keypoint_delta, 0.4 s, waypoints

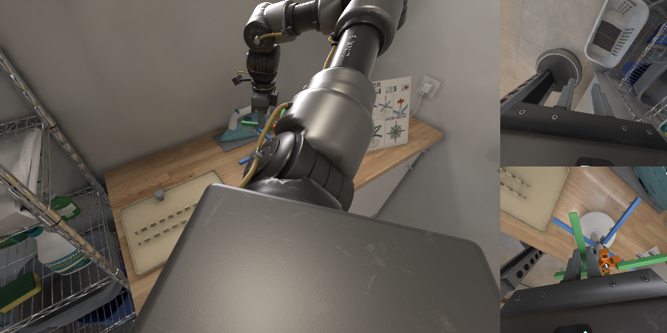R 38 445 628, 0 100 -1, 22 1 98, 11. L -361 601 -174, 0 100 0, -70 0 72, 32. Head -74 46. Camera 1625, 0 72 70, 100 0 0

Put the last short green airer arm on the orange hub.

R513490535502501511497500490 L500500500 E500500
